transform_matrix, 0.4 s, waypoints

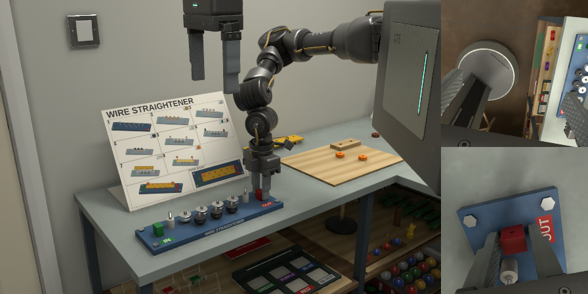R 374 -334 38, 0 0 -100, -62 79 0, 32. L 457 107 443, 0 -1 -100, 50 -87 0, 110. Base. Camera 396 734 554, 8 -94 -33, -100 -7 -3
right matrix: -0.788 -0.616 0.004 0.374 -0.616 0.788 0.002 -0.334 -0.005 -0.001 -1.000 0.038; gripper: 0.032
left matrix: 0.868 0.497 0.000 0.457 0.497 -0.868 -0.005 0.107 -0.002 0.005 -1.000 0.443; gripper: 0.110
base: 0.000 0.000 0.000

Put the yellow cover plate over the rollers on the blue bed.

right matrix: -0.788 -0.615 0.003 0.374 -0.615 0.788 0.002 -0.334 -0.004 0.000 -1.000 0.051
left matrix: 0.868 0.497 0.000 0.457 0.497 -0.868 -0.005 0.107 -0.002 0.004 -1.000 0.443
